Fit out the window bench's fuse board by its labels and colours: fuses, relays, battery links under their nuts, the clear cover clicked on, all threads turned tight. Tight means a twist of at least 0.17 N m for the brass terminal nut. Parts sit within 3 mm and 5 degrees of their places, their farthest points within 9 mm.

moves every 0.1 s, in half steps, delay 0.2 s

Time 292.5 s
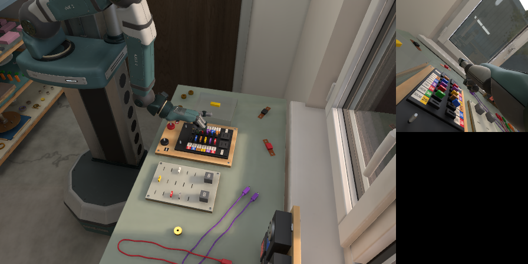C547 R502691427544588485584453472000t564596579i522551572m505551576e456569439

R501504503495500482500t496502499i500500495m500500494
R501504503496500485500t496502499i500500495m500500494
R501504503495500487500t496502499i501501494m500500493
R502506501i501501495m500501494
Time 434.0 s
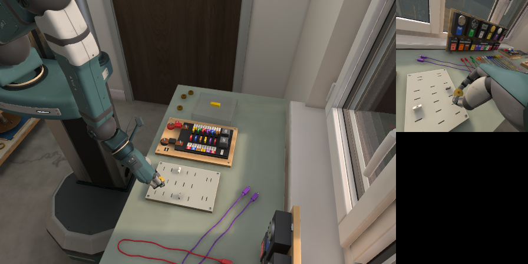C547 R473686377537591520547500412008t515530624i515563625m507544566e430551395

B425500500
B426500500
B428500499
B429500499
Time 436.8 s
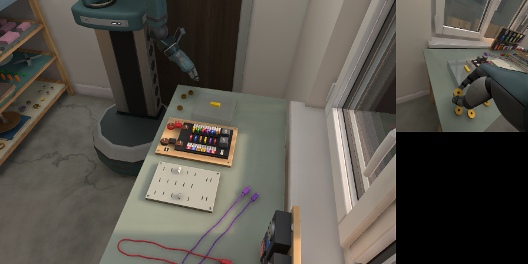C547 R498685504537591520547500412009t515530625i515563625m507544566e456551522

R485498424500518500500
R481500409500520500500
R478500401500520500500
R478500396500520500500t500505498
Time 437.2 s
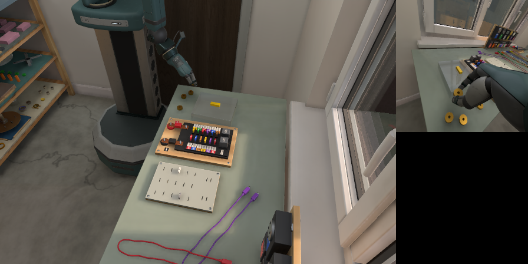C547 R496686494539591517539500408009t515530625i515563625m507544566e453552517

R476498396500520500500t501506498i501494498
R476498396500520500500t501507498i501493498m500500499
R476500396498518499500t500508498i501492498m500501498
R476500396498518499500t500509498i501491498
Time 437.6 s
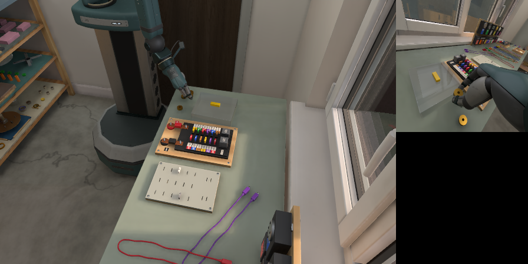C547 R492686472541591511525500403008t516530624i515563625m507544566e446553508

R475500397500516500500t500510497i501490497m500501498
R475500397499516502500m500500498
R477498398500514500500
R477498403498514499500
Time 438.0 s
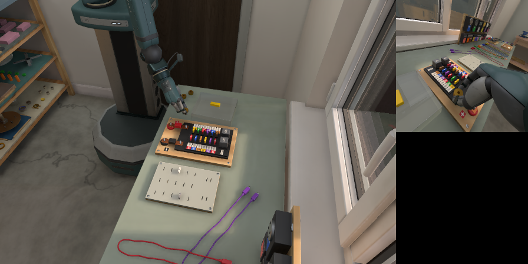C547 R488686450542590505512501401008t516530624i515562625m507545564e441557500

R478498410498512499500
R481500433500508500500
R488500458500504500500
R494498480t500508498i501493498
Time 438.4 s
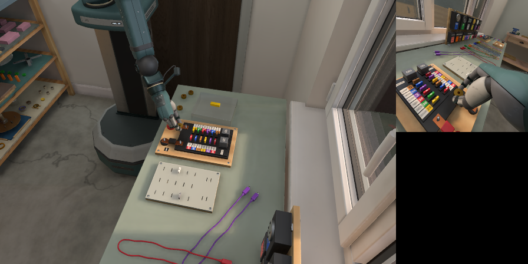C547 R484686430543590501502500400008t515530624i515562625m507545563e436562494

R496498494498500499500t500505499i501496499
Rt500504499i501497499m500500502
Rm500499503
R500502500500500500500t500504499
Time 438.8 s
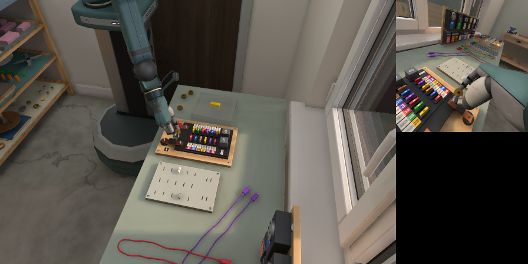C547 R482686424542591500500500400008t515530624i515562625m507545563e435564492

R503510499
R504520500
R506530501
R508538501500498500500
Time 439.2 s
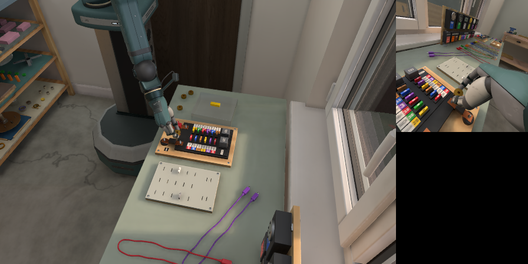C547 R482687424542591500500500400008t515530624i516563625m507544566e435564492

R507530499
R503520499
R500510500
hold
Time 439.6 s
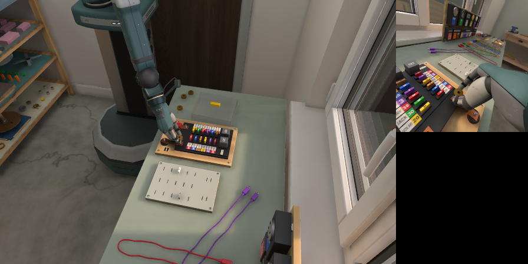C547 R484694424542591500501500400008t515530624i516563625m507544566e437571490

hold
hold
R501500503
R501504503
R502506501
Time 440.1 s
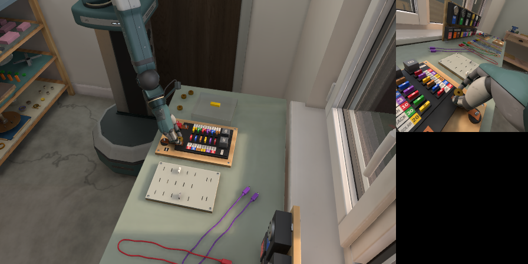C547 R484695424542591500501500400008t515530624i516563625m507544566e437571489

R500508500
R500508500
R500508500
R500506500
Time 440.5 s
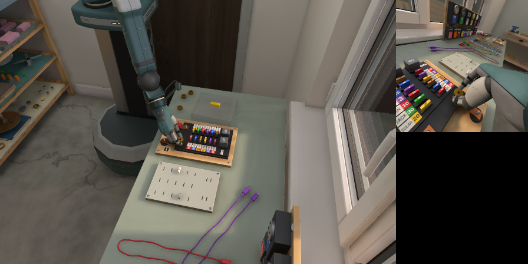C547 R484696424542591500501500400008t515530624i516563625m507544566e437572489

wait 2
Rt500502500i500498500
Rt500501500i500500501
Rt500498500i500502500
Rt500499500
R500500500501502498500
R497500501500504496500i500500499
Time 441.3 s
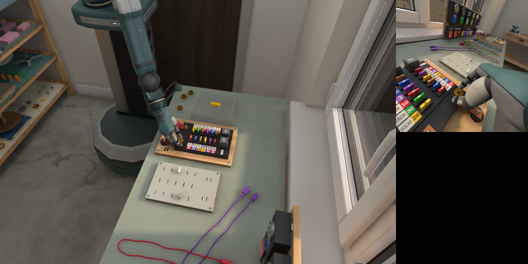C547 R484697424542591500501500400010t515529624i516564625m507544566e438573489

R497500501501506494500i500499500
R497502501501506494500
R507502499500504496500
R526500492499500497500
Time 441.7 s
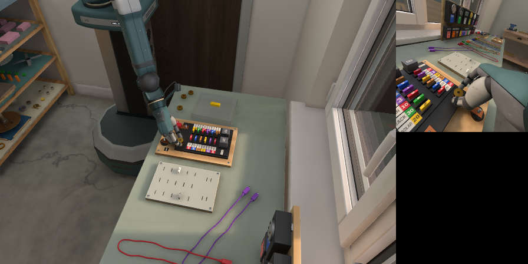C547 R484697424545589499497500400011t515528624i516564625m507544566e438574489

R529500498498496499500
R517500516500496500500i500501500m500500501
R484500532500500500500t500499500m500500502
R447498536500506500500i499502500
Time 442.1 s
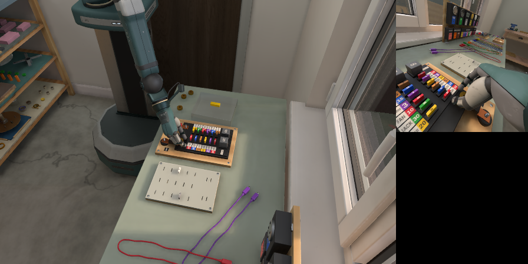C547 R489697424547588499498500400011t515528624i516564625m507544566e439575489

R441500509500508500500m500500506
R458502471502508501500i499489498
R505500448i500491499
R550502452500496500500i500497500m499500502
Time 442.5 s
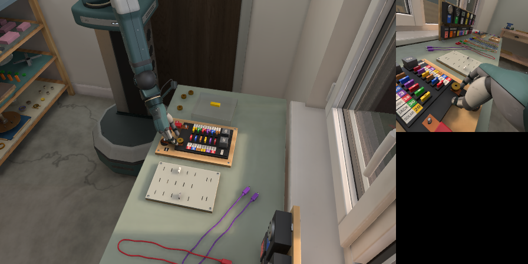C547 R480697427547588497495500400014t515527625i515570626m507544570e437572489

R557500485500492500500i501500500
R534496526498492499500t504510499i500501500
R491498551t503510498
R446498548500504500500t501503499m500500501
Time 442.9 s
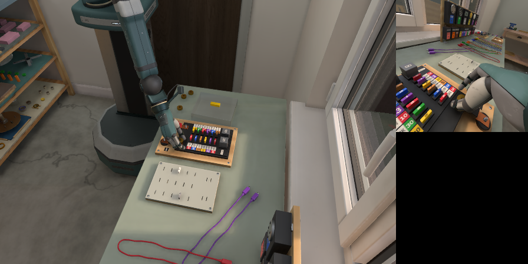C547 R488697422547588499497500400016t514523625i516565625m506543573e438576488

R442500514500508500500
R462504472502508501500t499498501i500490499
R508500447i500492499
R550500452500498500500i500497499
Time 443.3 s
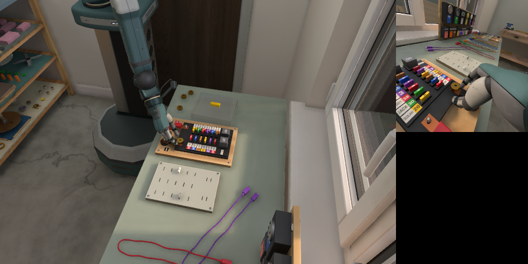C547 R480697426547588497494500400012t516528624i515568626m506543574e436573488

R557500485500492500500i500499500
R536498527498492499500t504510499i500501500
R491500551t503511498
R446498548500504500500t501503499
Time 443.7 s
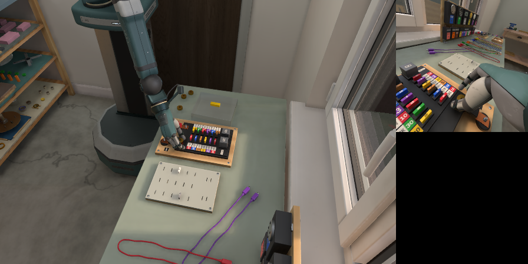C547 R488697422547588499497500400016t514523625i515565625m506543574e438576488

R442498514500508500500
R462504472502508501500t500498500i500490498
R508500447i500492499
R550500450500498500500i500497500
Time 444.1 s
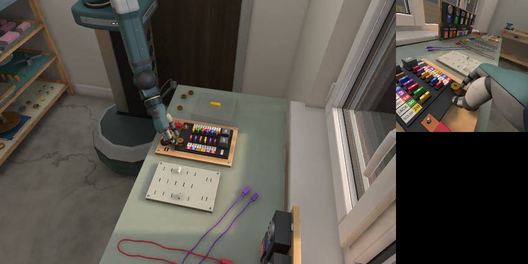C547 R480697427547588497495500400013t515529624i515570626m506543574e437572489

R557500484500492500500t500503500i500499500
R536498527498492499500t504510499i500501500
R493498551t503511499
R448498549500504500500t501503500
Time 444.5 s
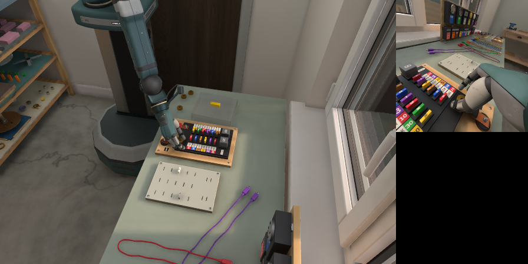C547 R488697421547588499497500400016t514523625i515565625m506543574e438576488

R442500514500508500500
R462504472502508501500i500490498
R507500449i500492499
R550500452500498500500t500499500i500497500
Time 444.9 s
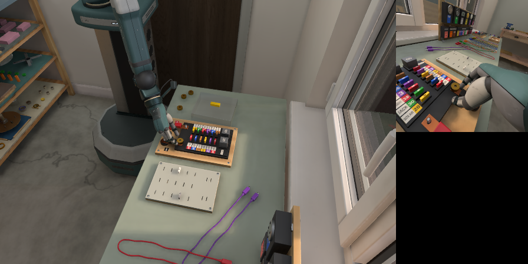C547 R480697427547588497495500400013t515528624i515570626m506543574e437572489

R557500484500492500500i500499500
R536498527498492499500t504509499i500501500
R491500551t502510498
R446498548500504500500t501503499
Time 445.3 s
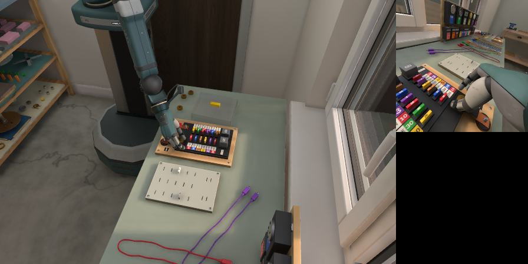C547 R488697421547588499497500400016t514523625i515565625m506543574e438576488

R442498514500508500500
R462504472502508501500t500499501i500490499
R508500447i500492499
R550500450500496500500i500497500
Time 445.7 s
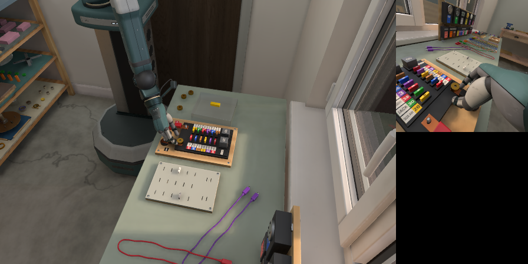C547 R480697427547588497495500400013t516528624i515570626m506543574e437572489

R557500485500492500500i500499500
R535498529498492499500t504510499i500501500
R493500551t502511498
R449498547500504500500t501503499
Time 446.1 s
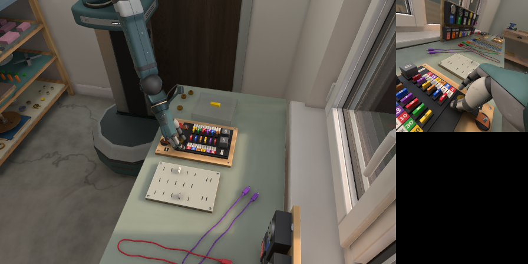C547 R488697422547588499497500400016t514523625i515565626m506543574e438576488

R442498514500508500500t500499500
R460504472502510501500i500490498
R508500447500504500500i500492498
R550502452500496500500i500497500
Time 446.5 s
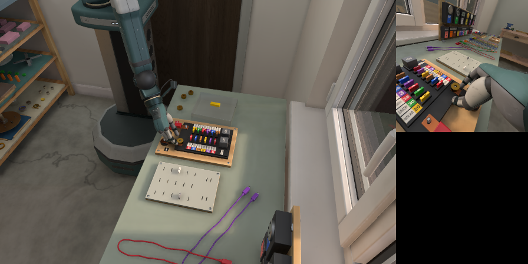C547 R480697427547588497495500400013t515528624i515570626m506543574e437572489

R557500485500492500500t500503499i500500501
R536496527498492499500t504510499
R491498551500496500500t503511499
R446498548500504500500t501503500
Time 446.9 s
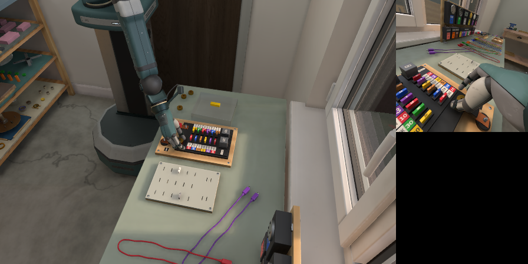C547 R488697421547588499497500400017t514523625i515566626m506543574e438576488

R442500514500508500500i500500499
R462504472502508501500t499498500i500490498
R508500447i500492498
R550500450500498500500i500497500
